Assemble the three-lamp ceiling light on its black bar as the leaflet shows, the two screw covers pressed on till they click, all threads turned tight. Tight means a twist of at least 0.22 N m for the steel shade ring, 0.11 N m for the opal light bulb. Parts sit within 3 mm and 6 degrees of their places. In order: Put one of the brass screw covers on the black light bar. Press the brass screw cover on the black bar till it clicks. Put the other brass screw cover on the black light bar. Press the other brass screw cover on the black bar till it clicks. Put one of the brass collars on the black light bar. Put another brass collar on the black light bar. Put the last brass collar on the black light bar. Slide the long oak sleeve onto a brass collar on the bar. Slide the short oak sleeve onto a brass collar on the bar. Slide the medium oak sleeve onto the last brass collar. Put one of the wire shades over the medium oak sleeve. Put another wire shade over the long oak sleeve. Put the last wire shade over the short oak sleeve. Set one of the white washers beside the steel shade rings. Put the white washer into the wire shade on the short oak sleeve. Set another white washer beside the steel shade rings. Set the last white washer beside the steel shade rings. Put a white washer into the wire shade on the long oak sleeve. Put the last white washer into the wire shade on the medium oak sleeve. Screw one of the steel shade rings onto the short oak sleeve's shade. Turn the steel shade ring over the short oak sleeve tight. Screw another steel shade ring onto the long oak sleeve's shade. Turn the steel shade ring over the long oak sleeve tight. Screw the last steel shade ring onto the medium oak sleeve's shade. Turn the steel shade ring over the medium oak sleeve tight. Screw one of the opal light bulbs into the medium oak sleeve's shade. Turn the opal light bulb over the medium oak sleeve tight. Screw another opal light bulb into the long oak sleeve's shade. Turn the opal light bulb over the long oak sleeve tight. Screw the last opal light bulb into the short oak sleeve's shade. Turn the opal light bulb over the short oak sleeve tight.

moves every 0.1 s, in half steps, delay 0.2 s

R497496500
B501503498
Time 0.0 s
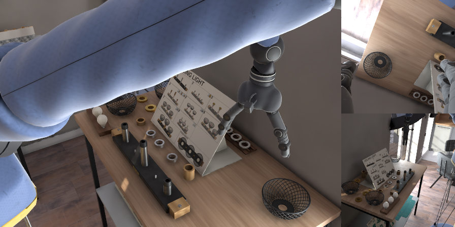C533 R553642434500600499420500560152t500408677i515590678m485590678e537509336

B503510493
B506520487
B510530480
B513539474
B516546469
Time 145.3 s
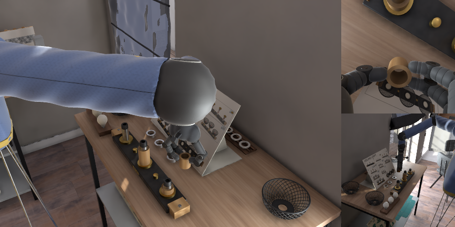C533 R506699482501600500415501552033t500472658i515526660m485528660e501571383

R431448557498460501500e512468551
R426450558500458500500t500507498e510472557
R425454560500456500500e511474559
R425460560498456501500e511472567
R422466560498458501500e505448583
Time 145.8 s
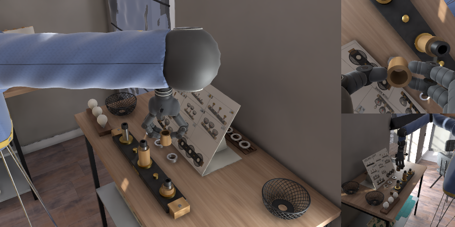C533 R487685498501600501401501516032t500472658i515526660m485527660e505562399

R420472561498458501500e502448588
R419472562500458500500e501466584
R416484559501458502500e500488579
R416494559500458503500e500496582
R421506552498460501500
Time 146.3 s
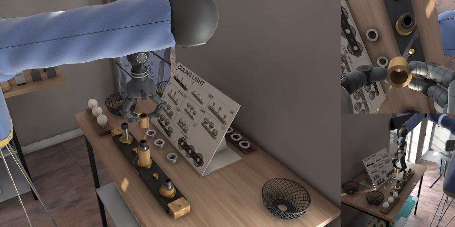C533 R464678516501600500404501472032t500472658i515526660m485527660e505551424

R429518546500464500500
R447526530501474502500
R465526517501486502500
R481514506501494502500
R493504501
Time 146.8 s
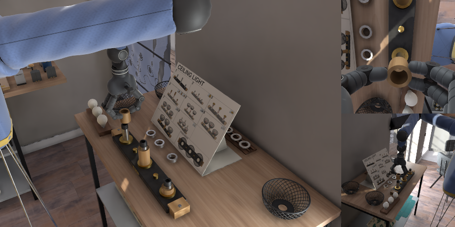C533 R450683525500600500414500449032t500472658i515526660m485527660e504555444

hold
hold
R499502498
R500510497
R499514498
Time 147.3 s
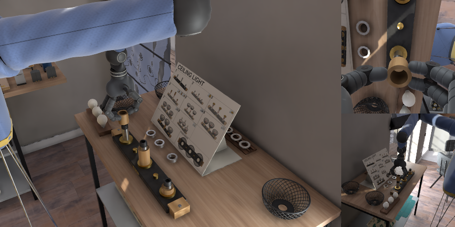C533 R449685525500600500414500448032t500472658i515526660m485527660e505556444

R498518501
R498530501e501520504
R497544500
R496556501
R497564500
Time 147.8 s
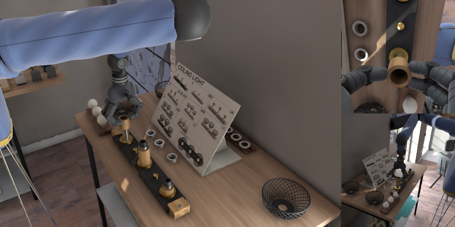C533 R450693525499600500414499449032t500472658i515526660m485527660e505561445

R497554500
R496534501
R496514501
hold
R497498500
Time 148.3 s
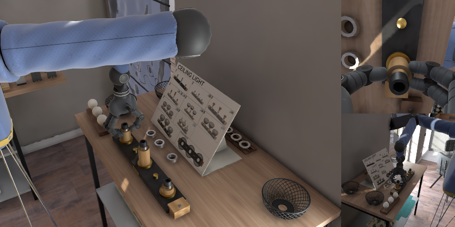C533 R450705525499600500414499449032t500472658i515526660m485527660e505571447

hold
Rt500506498i500495499
Rt500499505i500502505m500498502
Rt500478519i500524518m500522518
Rt500455521i500550520m500548520
Rt500443512i500559512m500559513
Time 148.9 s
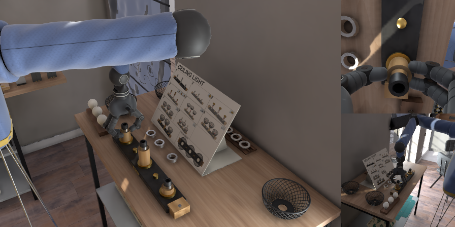C533 R450705525499600500414500449040t500468665i515530666m485530665e506571446

Rt500461503
hold
Rt500490498i500507499m500507499
Ri500503499
R497494503
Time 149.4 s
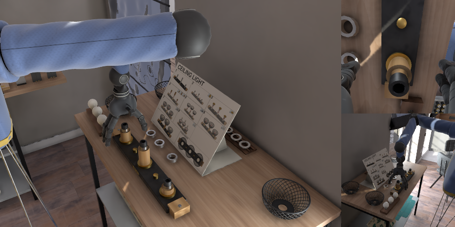C533 R450705525499600500414500449152t500414678i515589679m485588678e506571446

R495478510500498497500e498484507
R493460522500496497500e496468517
R488456550500486500500e492468536
R482462577498476501500e485472563
R476470592500472500500
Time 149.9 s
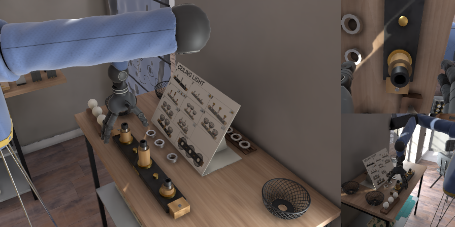C533 R449700528501600501416501446152t500408677i515591678m485590678e504565452

R477474599500470500500
R477476599500468500500
R476476597502468499500e467484584
R476476597502470499500e466482580
R476476597502470499500e463482577
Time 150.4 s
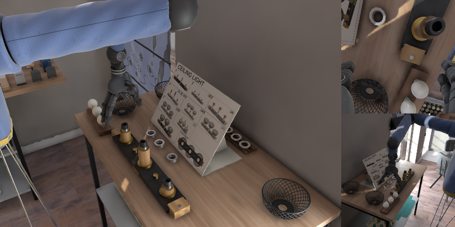C533 R444693554500600500434500424152t500408677i515591678m485590678e497560476

R477478599502470499500
R477482599502470499500
R478500591502470499500
R482518577502476499500
R488532547502486499500
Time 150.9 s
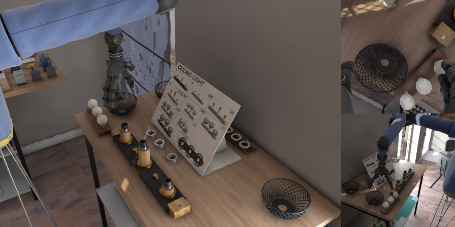C533 R438688581500600500459500409152t500408677i515591678m485590678e485557498

R494536521
R497524505
hold
hold
hold
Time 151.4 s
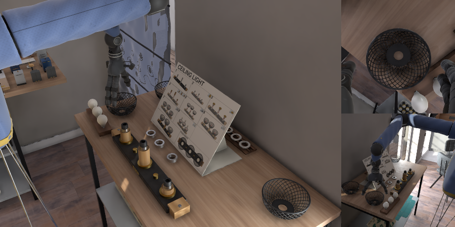C533 R436695591500600500468500405152t500408677i515591678m485590678e481562504

R497514500
R498532501
R498540501e498526507
R498538501e497524508
R497530500500500500500
